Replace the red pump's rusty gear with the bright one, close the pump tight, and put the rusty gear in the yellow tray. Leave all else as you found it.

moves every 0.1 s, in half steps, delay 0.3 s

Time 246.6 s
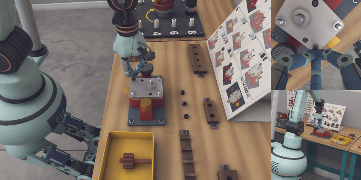C545 R492607380500600500401500485000t500492646i506502645m495503645e421493385

R500502500499406498500t500508496i491496495m508495495
R500502500499388498500t500507496i493497496m507496496
R500500500500384500500t500507497i493497497m507496497
R500500500500382500500
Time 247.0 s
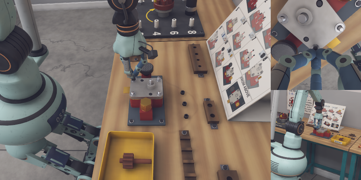C545 R492607380500600500409500459000t500492648i507503647m494504648e421493385

R500500500500380500500
R500500500499382498500
R500500500499382498500
R500500500500380500500m506495496
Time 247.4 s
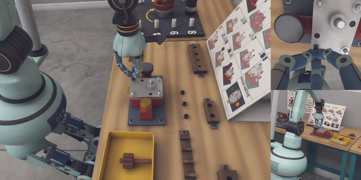C545 R492607380500600500474500403000t500493648i507503647m495504648e422493385

R500500500500380500500
R502500499500384500500
R500500500500382500500t500506497
R500500500500380500500i494497496m505496496
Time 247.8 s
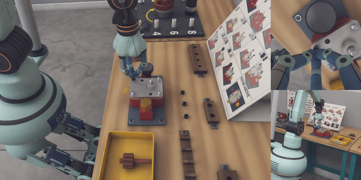C545 R492607380500600500560500420000t500492648i507503647m495504648e421493385

R500500500500382500500
R500500500500384500500i494497497
R500500500499384498500
R500500500499382498500
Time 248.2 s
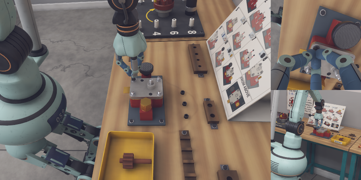C545 R492607380500600500600500497000t500492648i507503647m494504647e422493385

R500500500500380500500t500505497
R500502500500384500500
R500502500500380500500i495497497
R500500500499380498500
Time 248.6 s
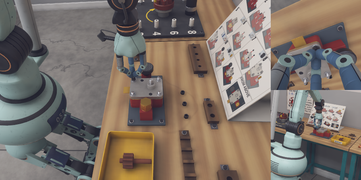C545 R492607380500600500557500582000t500493647i507503647m494504647e421493385

R500500500499382498500i495497497
R500500500500382500500
R500500500500384500500m505497497
R500506500499384498500
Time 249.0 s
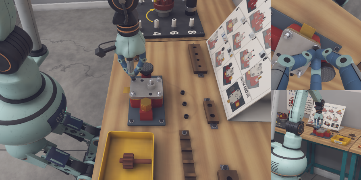C545 R492607380500600500481500598000t500492647i507503647m494504647e422493385

R500514500499396498500
R500522500500480500500
R500526500500570500500
R500526500500610500500
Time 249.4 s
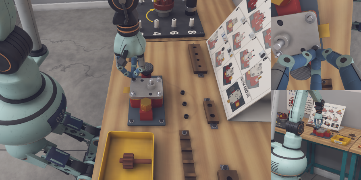C545 R492608380500600500412500548000t500492647i507503647m494504647e422494385

R500524500501620502500t500507497i493497497m507496497
R502524499501622502500t500511495i488494494m512493494
R502524499501624502500t500514493i485492492m515491492
R500524500501620502500i485492492
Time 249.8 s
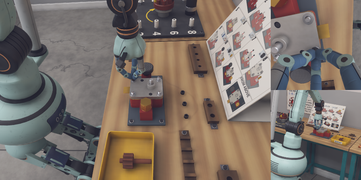C545 R492609380501600500444500583000t500492647i507502646m495503646e423494385

R499524498500618503500
R499524498500622503500
R499524498501622502500t500514493i484493491m515491491
R499524498501620502500
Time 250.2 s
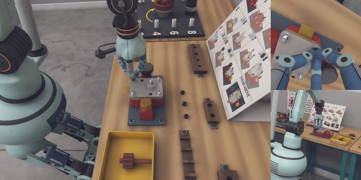C545 R492609380501600500530500595000t500493647i507502646m496503646e423494385

R497524500503622503500
R498524501503622503500
R498524501501620502500
R498524501501622502500
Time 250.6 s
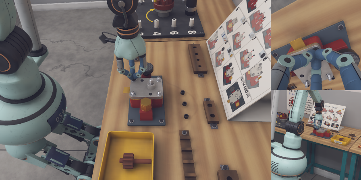C545 R492610380501600500594499535000t500493647i507502646m496503646e423494385

R498524501501622502500
R500524500501620502500
R500524500501618502500
R501524502501620502500
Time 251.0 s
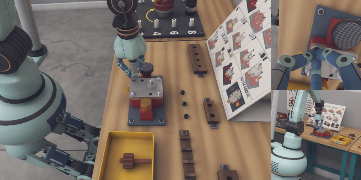C545 R492610380501600500585499448000t500493647i507502646m496503646e423494385

R501524502501620502500
R501524502501622502500
R500524500501620502500
R500524500501622502500
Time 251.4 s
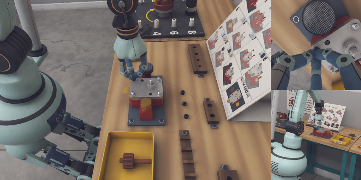C545 R492610380500600500513500401000t500493647i507502646m496503646e423494385

R502524499501620502500
R502524499501622502500
R500522500501612502500
R500504500500572500500
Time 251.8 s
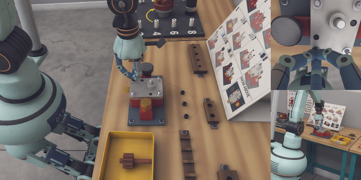C545 R492610380500600500431500428000t500493647i507502646m496503646e423494385

R500488500
R500486500
R498492501500502500500m515490490
hold
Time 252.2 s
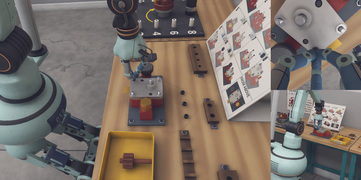C545 R492609380500600500401500484000t500494647i507503646m496504647e422494385

hold
R502500499500450500500
R500500500500400500500
R500500500500386500500t500511495i487494494m512492493
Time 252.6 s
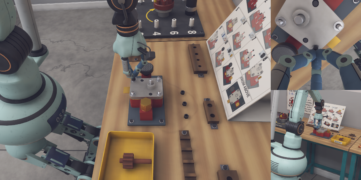C545 R492608380500600500401500485000t500494647i507503646m496504647e421493385

R500500500500384500500t500505498i494497498m505496498
R500500500499382498500t500505497m505496497
R500502500499382498500t500505497i495497497m505496497
R500500500500382500500t500505497m505496497
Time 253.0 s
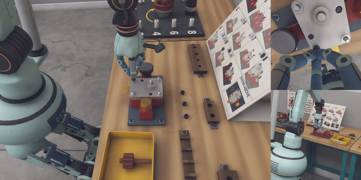C545 R492608380500600500434500425000t500493648i507503647m495504647e422493385

R500500500500380500500i494497497m505496497
R500500500500382500500i494497497
R500500500500382500500
R500500500500382500500
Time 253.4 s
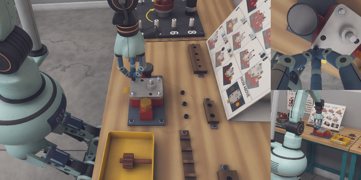C545 R492608380500600500518500402000t500492648i507503647m495504647e422493385

R500502500499380498500
R500502500499384498500
R500500500500382500500
R500500500500380500500
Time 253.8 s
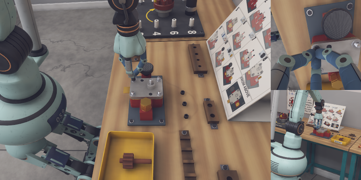C545 R492608380500600500588500453000t500492648i507503647m495504647e422493385

R500500500500382500500
R500500500500382500500
R500500500499384498500i495497497
R500500500499380498500
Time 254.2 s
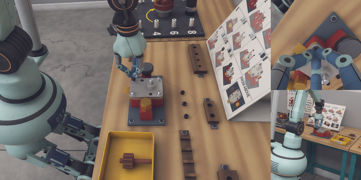C545 R492608380500600500592500540000t500492648i507503647m495504647e422493385

R500500500500380500500t500505497m504497497
R500500500500380500500
R500500500499382498500
R500500500499382498500
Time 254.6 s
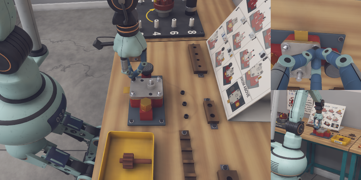C545 R492608380500600500526500597000t500492648i507502647m495504647e422493385

R500502500500382500500
R500508500500380500500i495498497
R500514500499398498500
R500520500499482498500
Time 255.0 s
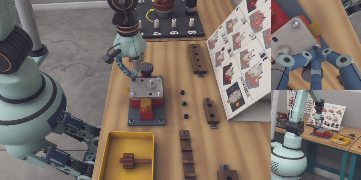C545 R492608380500600500432500573000t500492647i507502647m495504647e422493385

R500524500500570500500
R499526498501612502500m504497498
R500524497501620502500t500509495i490496495m509494495
R499524498500620503500t500513493i485493492m514491492
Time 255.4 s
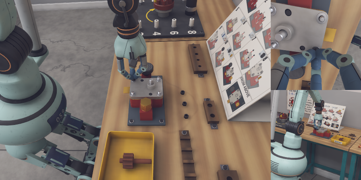C545 R492610380501600500415501552000t500492647i507502646m495503646e423494385

R499524498500622503500t500513493
R499524498501622502500i485493492m514491492
R499524498501620502500t500513494
R499524498501622502500i484493492
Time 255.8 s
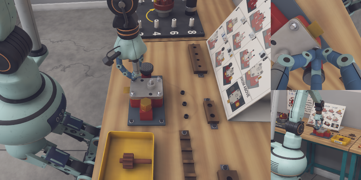C545 R492610380501600500486500599000t500493647i507502645m496503645e423494385

R500524500501620504500
R498524501503620503500t500514494m514491492
R498524501501622502500
R498524501501622502500t500514493
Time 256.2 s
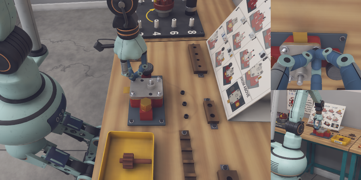C545 R492610380500600500576500565000t500493647i507501645m496503645e423494385

R500526500501622502500
R500526500501620502500
R501526502501620502500
R501526502501624502500
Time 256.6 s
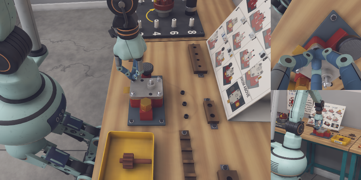C545 R492610380501600500598499480000t500494647i507502646m496504646e423494385

R501526502501622502500
R500526500501622502500i484493491
R502526499501622502500
R502526499501620502500
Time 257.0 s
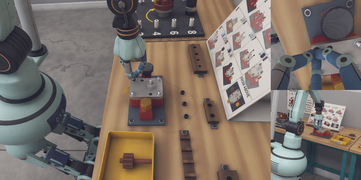C545 R492610380500600500555500417000t500493647i507502646m496504646e423494385

R502526499501620502500
R502526499500622503500
R502526499500620503500
R502526499501622502500
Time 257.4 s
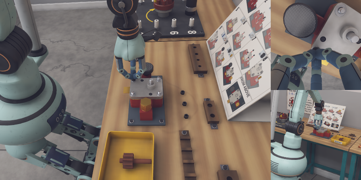C545 R492610380500600500469500405000t500493647i507502646m496504646e423494385

R500522497500614500500
R499506498498572501500
R499490498500528503500
R499488498m515490491
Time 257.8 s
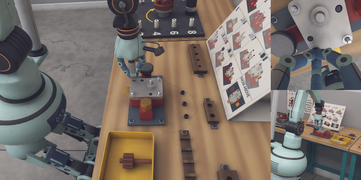C545 R492610380501600500407501464000t500493647i507502646m496504646e423494385

R500492500m515490490
hold
hold
R500500500500450500500
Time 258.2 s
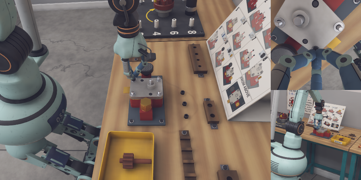C545 R492608380500600500401500485000t500493647i507502647m496504647e422494385

R500500500499400498500
R500500500499386498500t500511494i486494493m512492492
R500500500500382500500t500505497i494498497m504496497
R500500500500382500500
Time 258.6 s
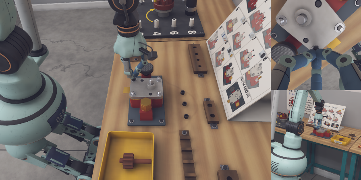C545 R492608380500600500408500460000t500493647i507502647m496504647e422493385

R500500500500382500500t500505497
R500500500500382500500
R500502500500380500500
R500502500500382500500i494497497
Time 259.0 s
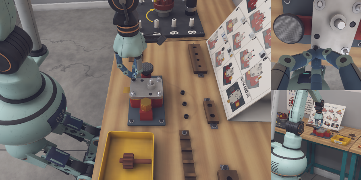C545 R492608380500600500473500404000t500492648i507503647m495504647e422493385

R500500500500384500500
R500500500500382500500m504496497
R500500500500384500500
R500500500500382500500i494498497
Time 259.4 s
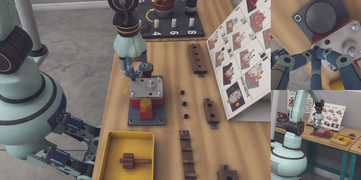C545 R492608380500600500560500420000t500492648i507502647m495504647e422493385

R500500500500382500500
R500500500500382500500t500505497
R500500500500382500500
R500500500500380500500
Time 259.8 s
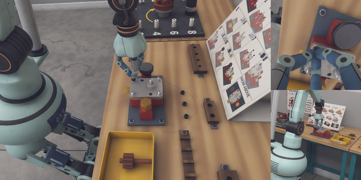C545 R492608380500600500600500496000t500492648i507502647m495504647e422493385

R500500500499384498500i495498497
R500500500499382498500
R500500500500382500500
R500500500500380500500
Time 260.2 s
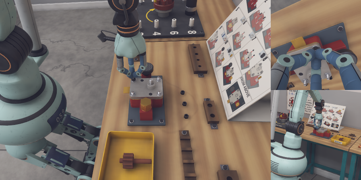C545 R492608380500600500565500576000t500492647i507502647m495504647e422493385

R500502500500380500500
R500500500499382498500
R500500500499382498500
R500506500500382500500
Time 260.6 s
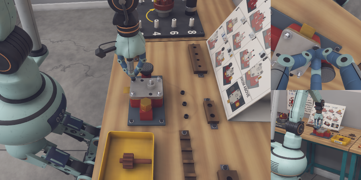C545 R492608380500600500481500598000t500492647i507502646m495504647e422493385

R500516500500398500500
R500522500500484500500
R500524500500572500500
R500526500500612500500m503497498
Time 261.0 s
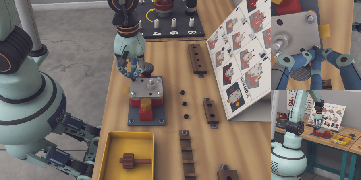C545 R492609380500600500412500548000t500492647i507502646m495504647e423494385

R500524500501620502500t500509496i490496496m508494496
R499524498501622502500t500513493i485494492m513491492
R499524498500622503500i484494492m514491492
R500524500500620503500t500510495i488496495m510493495
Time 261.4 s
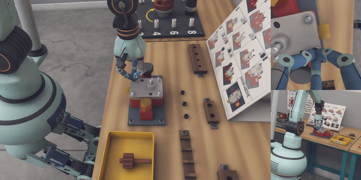C545 R492610380501600500444500583000t500492647i508501645m495503645e423494385

R499524498501622502500t500508497i491497497m507495497
R499524498501620502500m508494497
R499524498503620503500t500509496i489496496m509494496
R498524501503620503500t500511495i487496495m510493495
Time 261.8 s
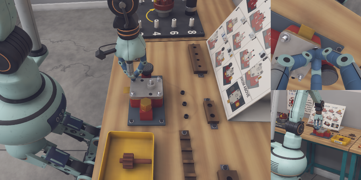C545 R492610380501600500531500595000t500493647i507501645m496503645e423494385

R498524501501622502500i486495494m511492494
R498524501500622503500t500513494i485495493m513492493
R498526501501622502500i484494492m513491492
R498526501501622502500t500514493m515491492
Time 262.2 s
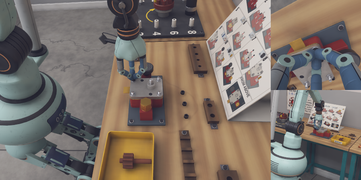C545 R492610380501600500597499525000t500493647i507501646m496503646e423494385

R500526500501620502500
R500526500501620502500
R498526501501620502500m514491491
R501526502501620502500
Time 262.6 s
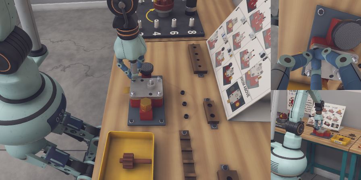C545 R492610380501600500586499448000t500493647i507501646m496503646e423494385

R501526502501620502500
R501526502501620502500
R501526502501622502500
R501526502501620502500
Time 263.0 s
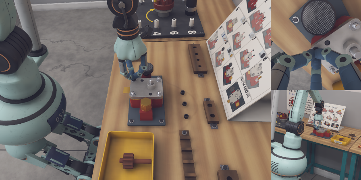C545 R492610380500600500514500401000t500493648i507501646m496503646e423494385

R502526499501622502500
R502526499500620503500
R502522499500612503500
R502506499501572502500
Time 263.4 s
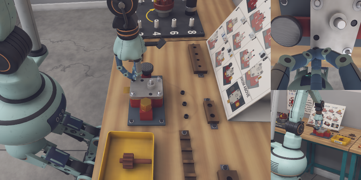C545 R492610380501600500431501428000t500493648i507501646m496503646e423494385

R500490500500526500500
R499488498
Ri483493490
R500498500
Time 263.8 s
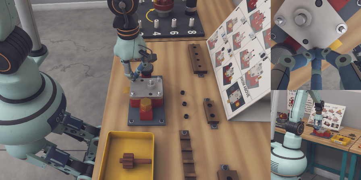C545 R492610380500600500401500484000t500493648i507501647m496503647e423494385

hold
R503498500500494500500i484493490
R513486500500458500500t500508495i489496494m509494494
R527476499500420500500t500497498i501503498m497501498
